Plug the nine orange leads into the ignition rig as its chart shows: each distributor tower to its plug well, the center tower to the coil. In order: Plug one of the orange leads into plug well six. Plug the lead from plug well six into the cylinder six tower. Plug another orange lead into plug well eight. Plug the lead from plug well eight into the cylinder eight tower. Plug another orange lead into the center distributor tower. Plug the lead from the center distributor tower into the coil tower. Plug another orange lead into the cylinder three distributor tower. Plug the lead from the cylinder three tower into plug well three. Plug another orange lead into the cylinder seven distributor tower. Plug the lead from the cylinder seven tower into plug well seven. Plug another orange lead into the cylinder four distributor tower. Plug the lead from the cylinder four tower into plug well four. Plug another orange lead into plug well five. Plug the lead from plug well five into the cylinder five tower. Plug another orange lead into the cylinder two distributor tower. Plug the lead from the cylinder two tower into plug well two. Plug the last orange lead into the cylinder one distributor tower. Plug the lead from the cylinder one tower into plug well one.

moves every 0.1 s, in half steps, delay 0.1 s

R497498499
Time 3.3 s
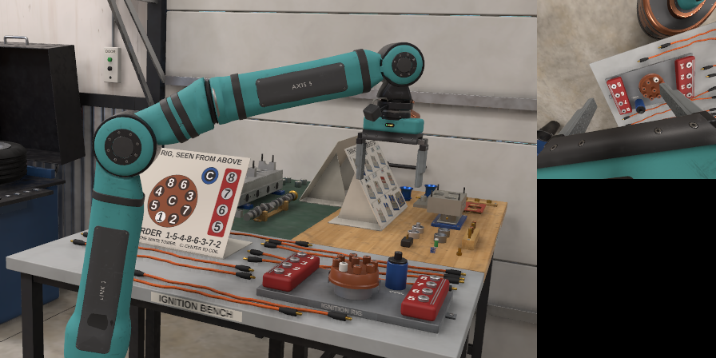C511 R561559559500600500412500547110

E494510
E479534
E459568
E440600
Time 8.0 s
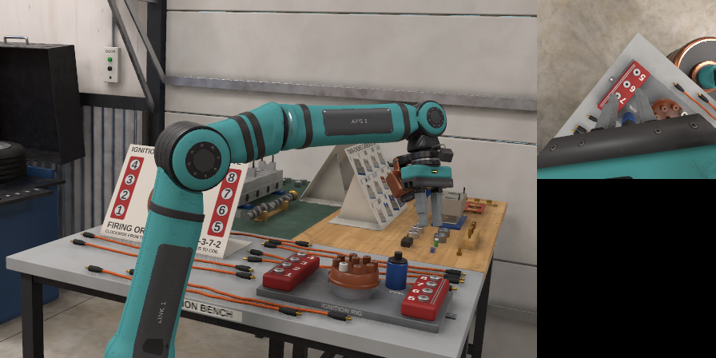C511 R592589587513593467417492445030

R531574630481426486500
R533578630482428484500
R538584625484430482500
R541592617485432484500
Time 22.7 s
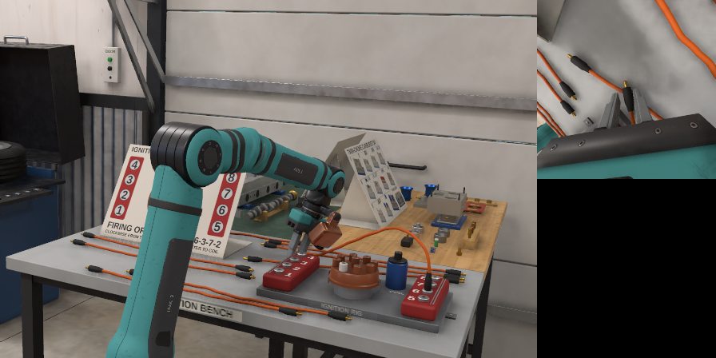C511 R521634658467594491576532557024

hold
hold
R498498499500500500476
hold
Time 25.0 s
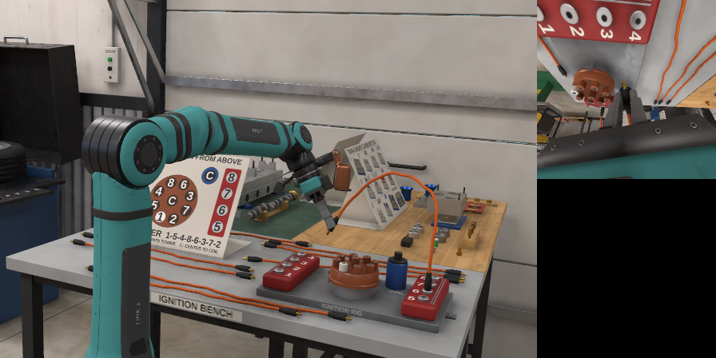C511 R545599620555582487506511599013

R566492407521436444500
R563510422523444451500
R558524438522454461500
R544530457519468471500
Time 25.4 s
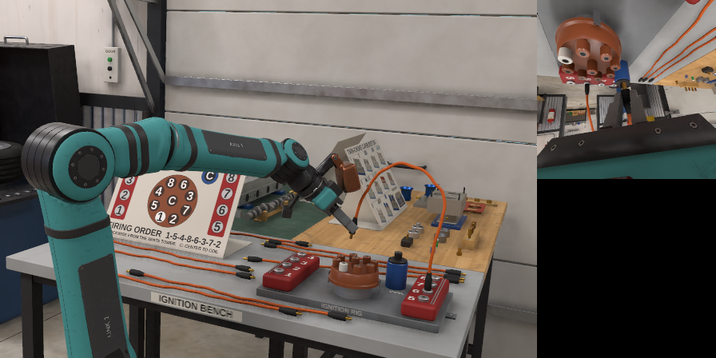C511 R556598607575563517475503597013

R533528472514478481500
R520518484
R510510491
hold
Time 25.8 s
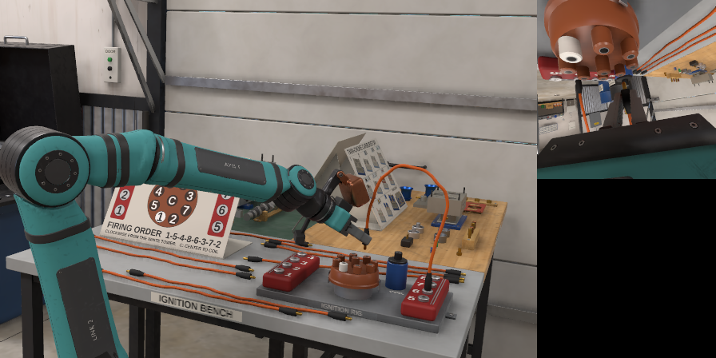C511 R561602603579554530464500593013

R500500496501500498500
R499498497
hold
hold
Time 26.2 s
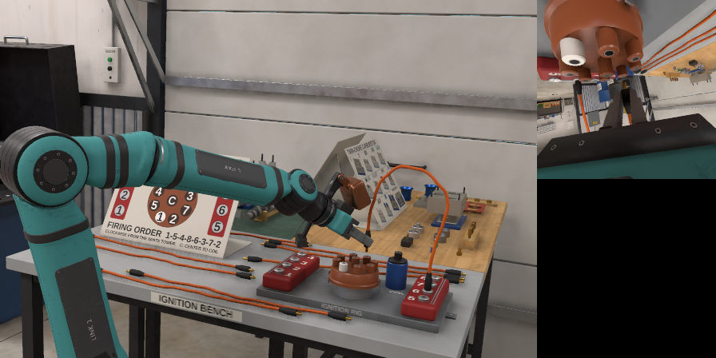C511 R561602602579553531464500593013

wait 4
R500500500
R500504500499500502500
R500510500
R498518499
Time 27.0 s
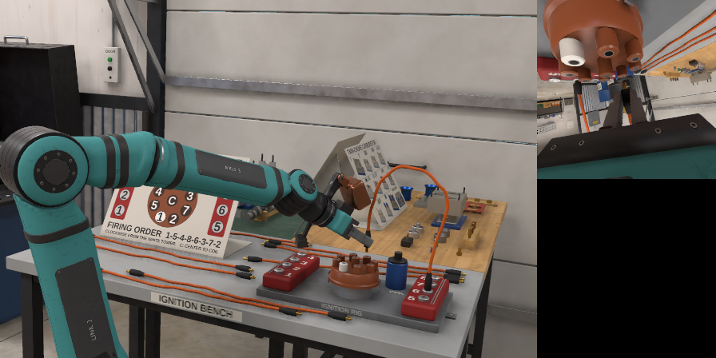C511 R561603603579553531464500593013

R498524499
R498528499
R498528499
R499528497
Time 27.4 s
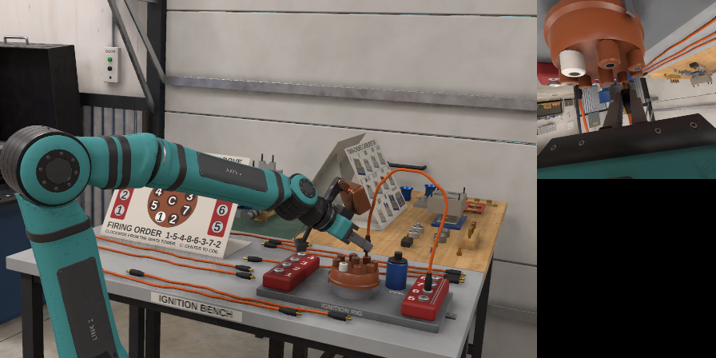C511 R561606603579553531464500593013

R496528499
R496520499
hold
hold
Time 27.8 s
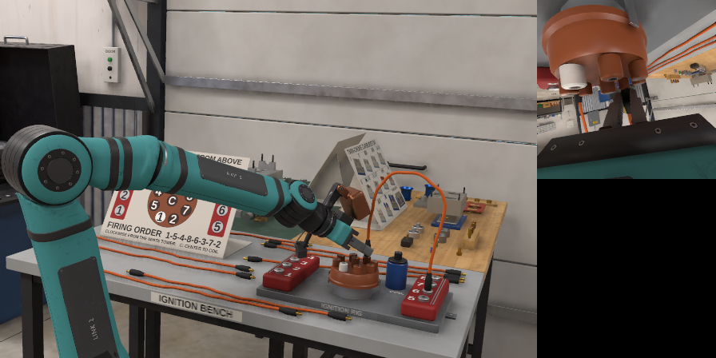C511 R562608603579552531464500593013

hold
R496504499499500504508
R496496499499500504510
hold
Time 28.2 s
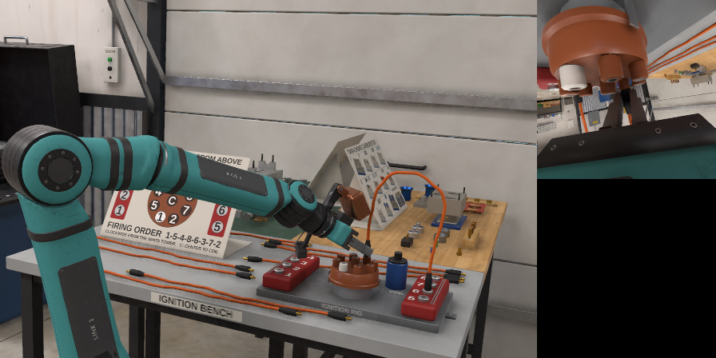C511 R562609603579553531464500593023

R494488498
R487486495499498502500
R474480496499498504500
R454472502496492509500
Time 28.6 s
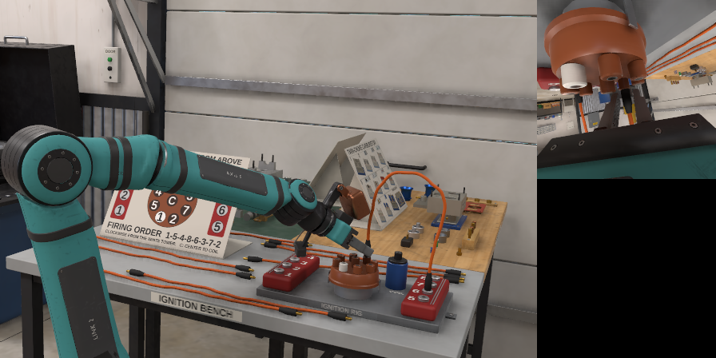C511 R561608603578554531463500593023

R437466512493488517500
R427466531488478530500
R425468549484468539506
R437474568479456547500
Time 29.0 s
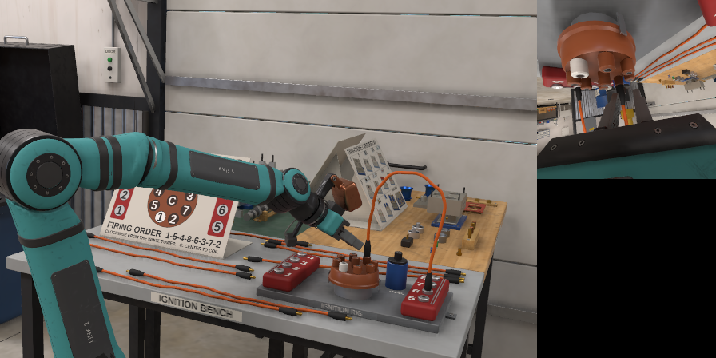C511 R552603605571562533458500591024

R451482581475444550500
R473486588470436550500
R492492588467428547500
R513494584463424545500
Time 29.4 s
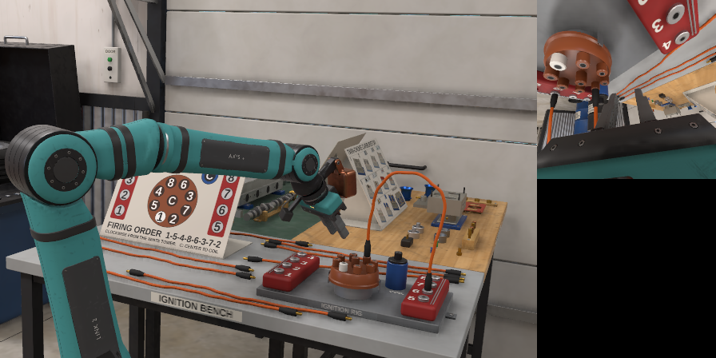C511 R545601616543582538435499576029

R531498578460420540500
R548500570457418535500
R560502563456416531500
R573506553455416525500
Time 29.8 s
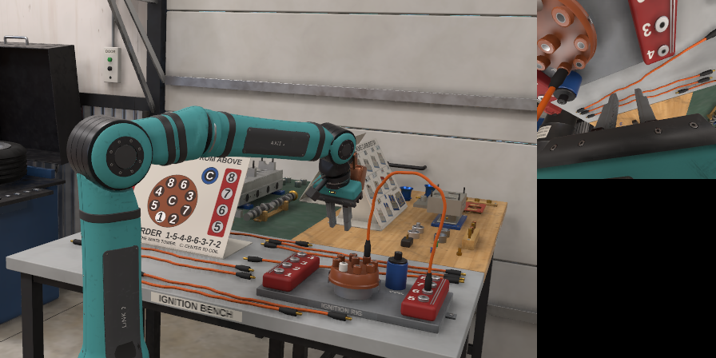C511 R549600628510595530410496544029

R582508543454416520500
R591514533453414512500
R598518524452414507500
R603524514452412502500
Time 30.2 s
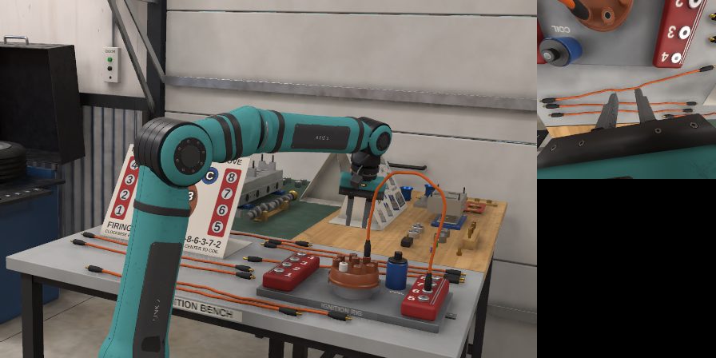C511 R562602635492599507400492502029

R608526508454412496500
R611530504455412489500
R613530503458412485500
R616532504459412480500
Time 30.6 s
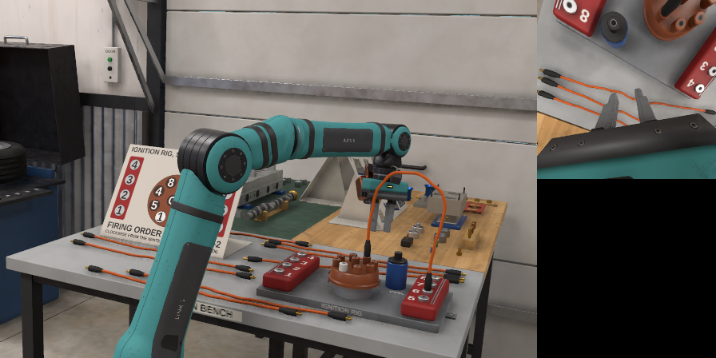C511 R578606637498598481409490459029

R619534506461412475500
R624536506465410469500
R623538507470412467500
R619542506475418468500
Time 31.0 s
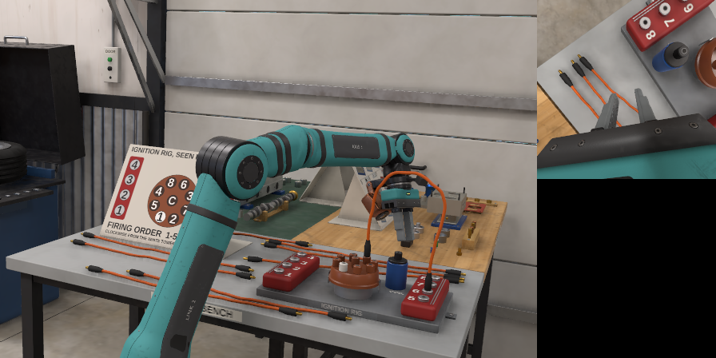C511 R597612638522592466436488424029

R606542504480428470500
R584536503487444475500
R559528502493460481500
R535516501497476486500
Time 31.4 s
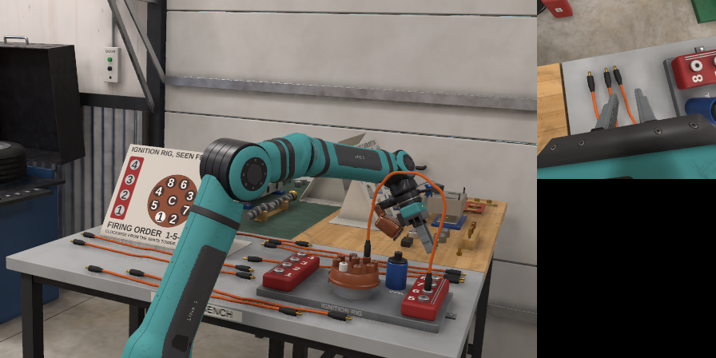C511 R613619639546584470465486407029

R517506500
hold
hold
hold
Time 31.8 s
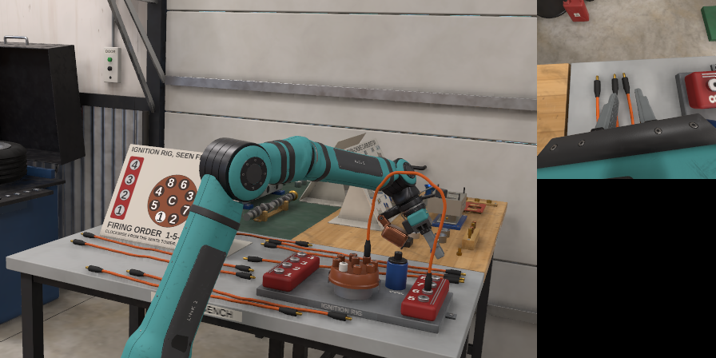C511 R616620639552581472472486405029

R505506494500500500494
R512520490
R524542482
R533558478
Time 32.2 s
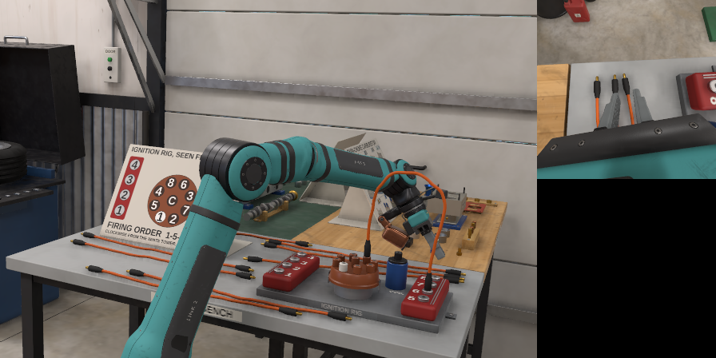C511 R617622638552581472472486405023

R537562476
R535560477
R526544484
R519528486
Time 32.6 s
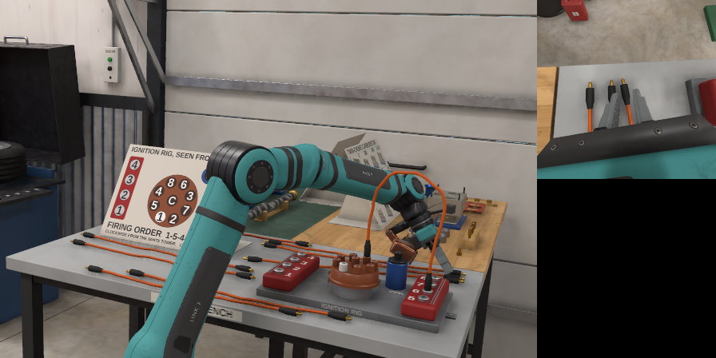C511 R623632635552581472472486405023

R508512493
hold
hold
hold
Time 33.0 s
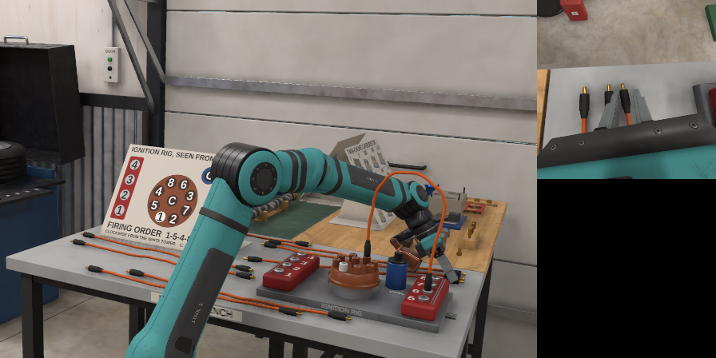C511 R625634634552581473472486405023

R500500500500500500477
hold
hold
hold
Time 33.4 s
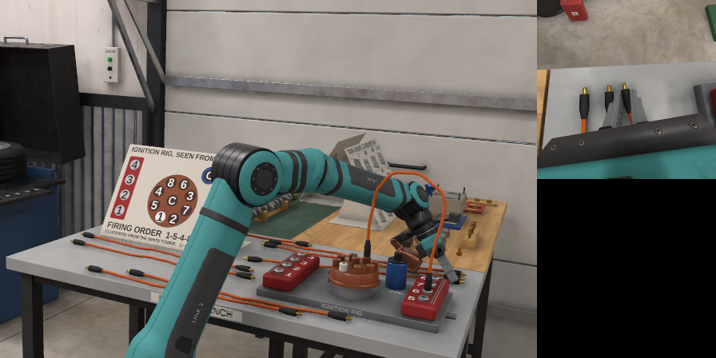C511 R625634634552581473472486405014

hold
hold
R493486496501502502500
R488468495501504504500
R474438491504510507500
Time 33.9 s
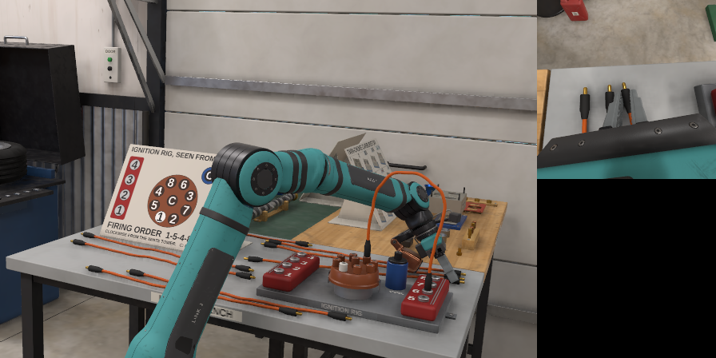C511 R625634634551581472471486405014

R460408485508516512500
R438384476513526521500
R423370465518534528500
R411366454522542537500
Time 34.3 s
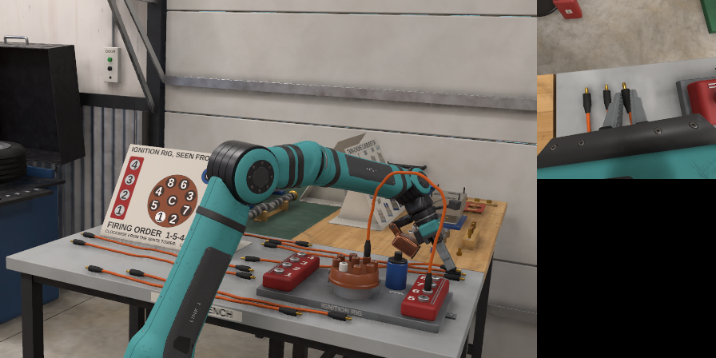C511 R619621631543586472464488408014

R403366445528546542500
R405374434534548548500
R414384426539548551500
R436396422545546554500
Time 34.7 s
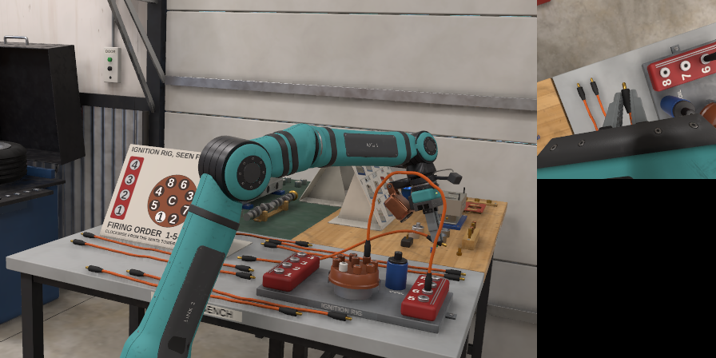C511 R605602623518596478445492417014

R461412420552544557500
R491436423558540558500
R516462427564536558500
R531496434569532555500
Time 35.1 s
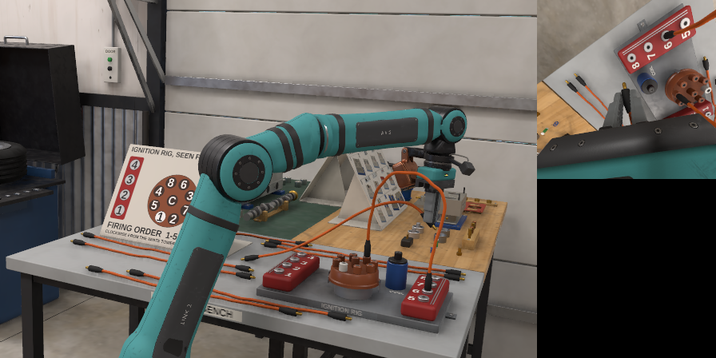C511 R600590612487599504430494429013

R536528443570530554500
R524560452573528550500
R511582462571526546500
R494596472564522538500
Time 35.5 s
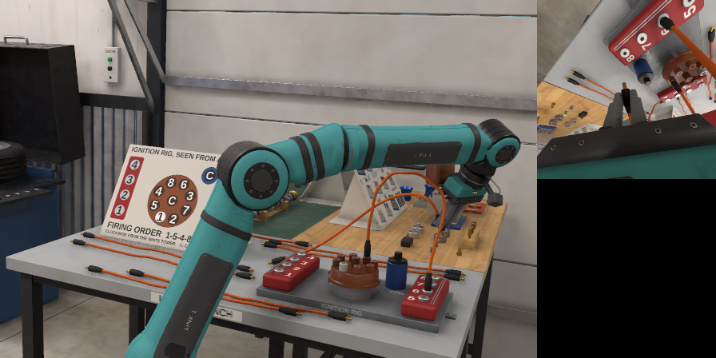C511 R604594603465583542421497439013

R484598481555518530500
R480584491541514521500
R482562495526510515500
R487536499
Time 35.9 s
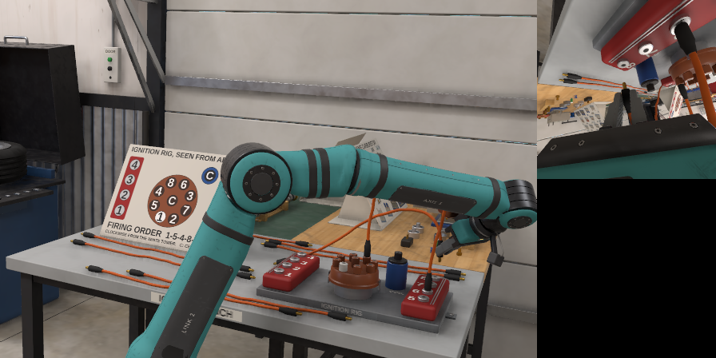C511 R603609601458561567415500447013

R491516499507502504500
hold
hold
R497498498
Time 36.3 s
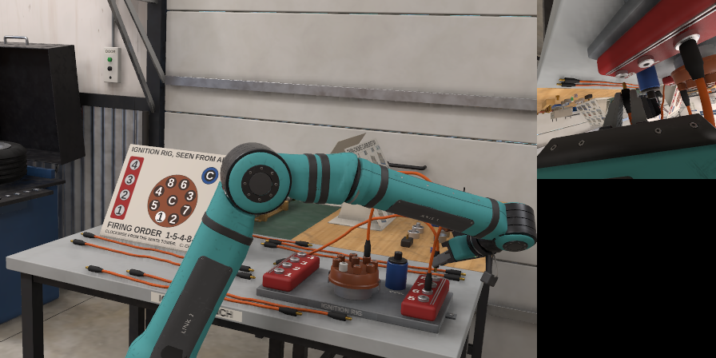C511 R602612601457557570415500448013

hold
hold
hold
hold
R496496500
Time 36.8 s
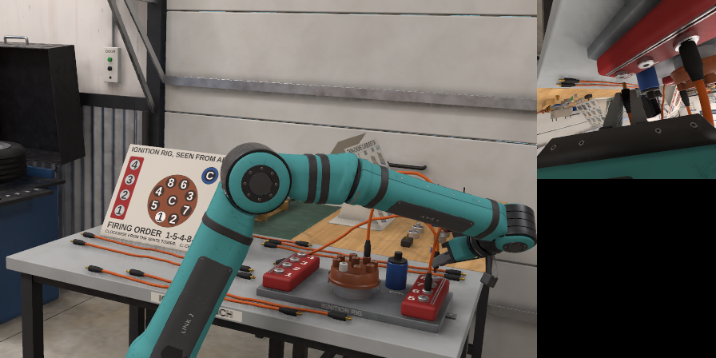C511 R602613600457557570415500448013

hold
hold
R497498501503500502500
R497500501507500504500
R497506501509500505500
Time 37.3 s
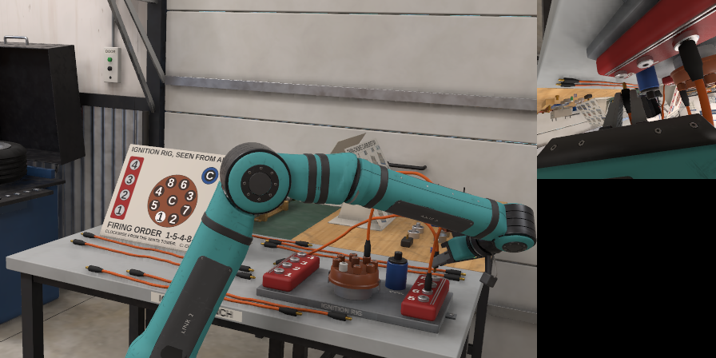C511 R601612601457556570415500448013

R498514499
R497520501505500503500
R498526499
R497528498
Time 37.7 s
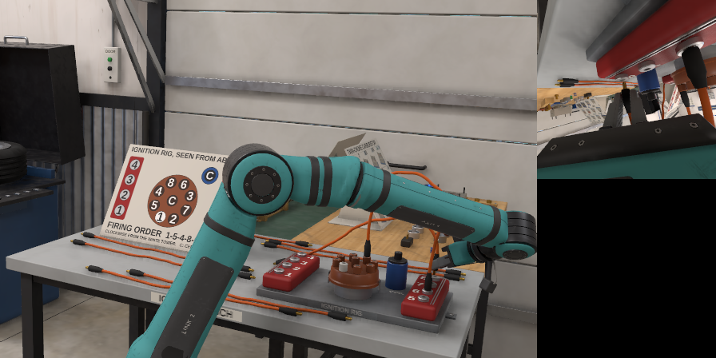C511 R601615601456553572415500448013

R497528498
R498530499
R497532501
hold
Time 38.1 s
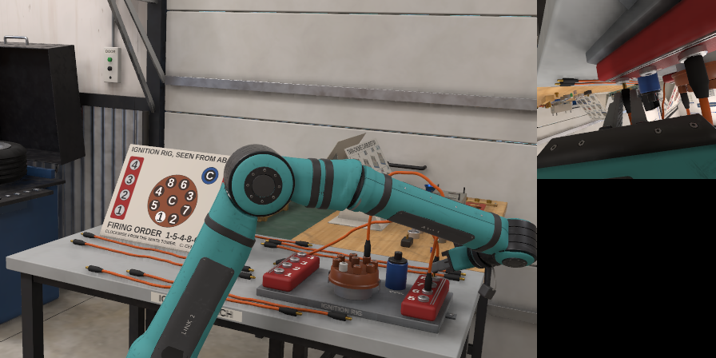C511 R601615600456549575414501449013

hold
hold
hold
hold
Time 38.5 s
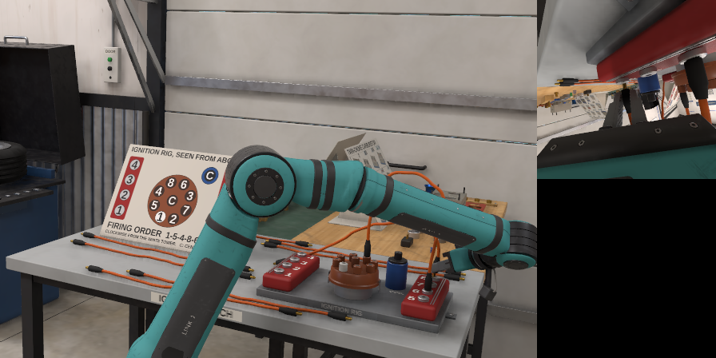C511 R602616600455549575414501448014

hold
hold
R495522504
R493514503
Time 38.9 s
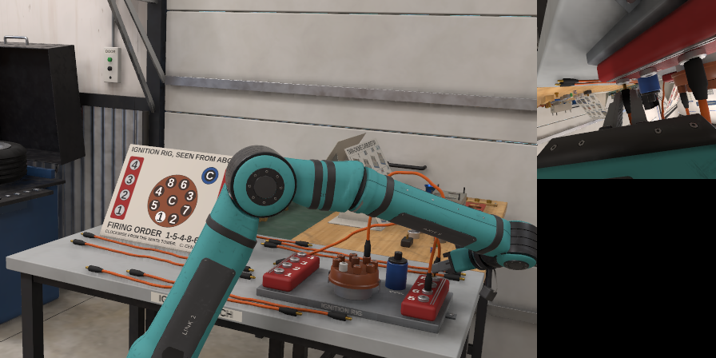C511 R602616600455549575414501448013

R493500503
R493486503
R493478503
R493472503
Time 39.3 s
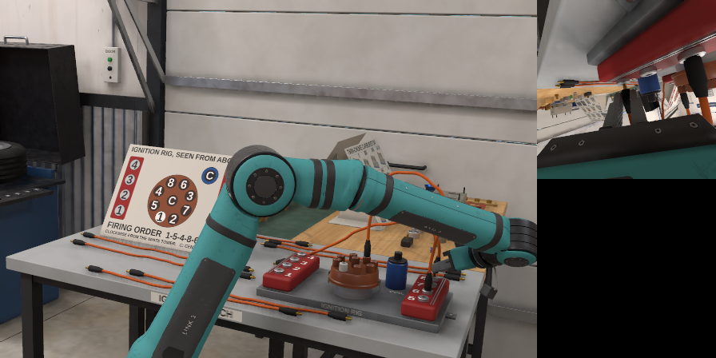C511 R602615600455552573415500448013

hold
R497482498
hold
hold
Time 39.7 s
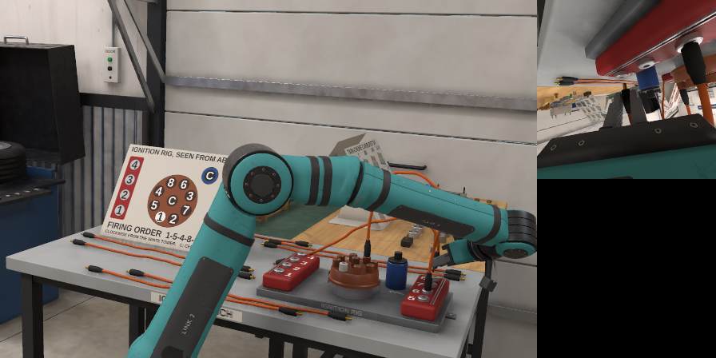C511 R601613601456553573415500448013

hold
hold
R498498499495500497500
R499498497490500494500
R500500496487500490500
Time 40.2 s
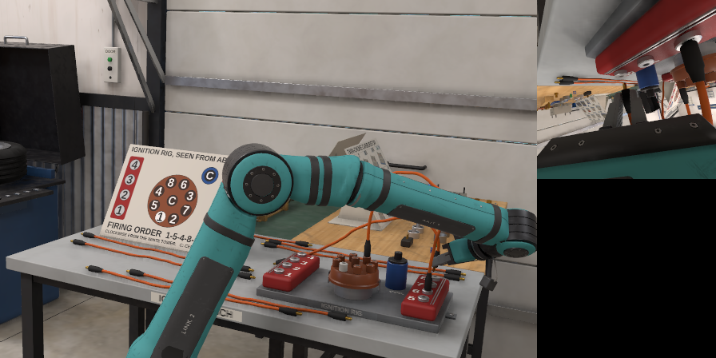C511 R602612601456554572415500448013

R499504495487500490500
R499512495
R498518496495500497500
R497522498
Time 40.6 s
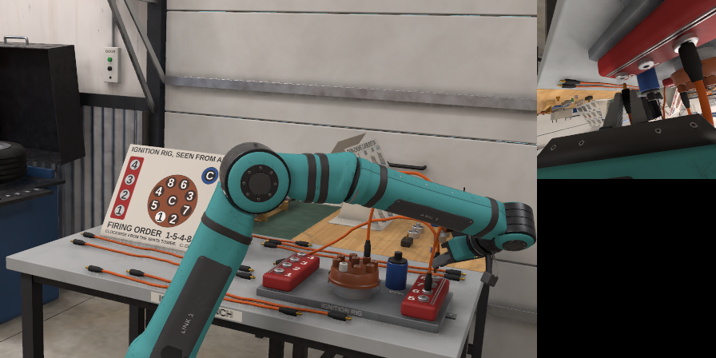C511 R602614600459560569415500448013

R498524499
R498524499
R498526499
R498528499
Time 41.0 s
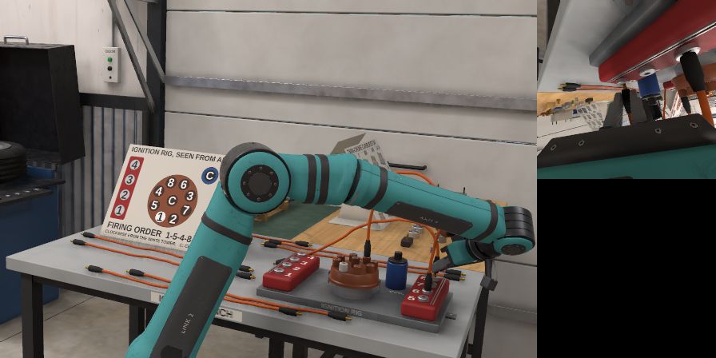C511 R602616600458559569415501448013

hold
hold
hold
R497522501
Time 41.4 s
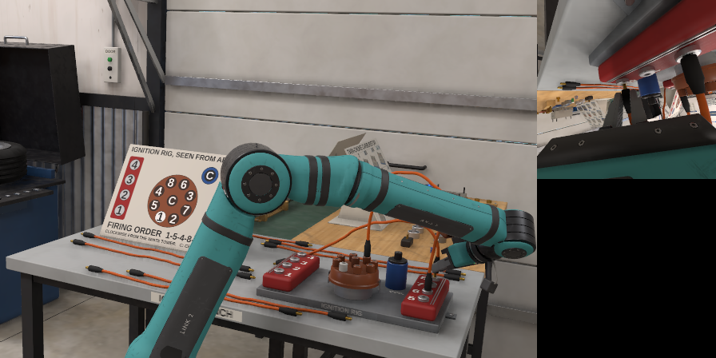C511 R602616600458557571415501448013

R497514501
R497500501
R497486501
R497478501
